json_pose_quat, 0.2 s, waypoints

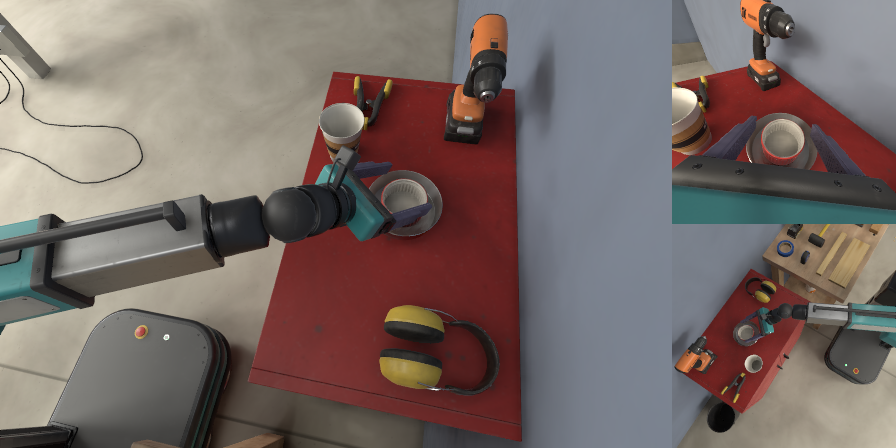R 498 -764 86, 60 -57 -56, -69 -72 0, 101. Camera 130 -739 671, 42 13 -90, 19 -98 -5
{"arm": {"position": [0.498, -0.764, 0.086], "rotation": [0.173, 0.820, -0.328, 0.436], "gripper": 0.101}}

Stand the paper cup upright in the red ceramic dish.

{"arm": {"position": [0.519, -0.705, 0.150], "rotation": [0.175, 0.819, -0.331, 0.435], "gripper": 0.124}}
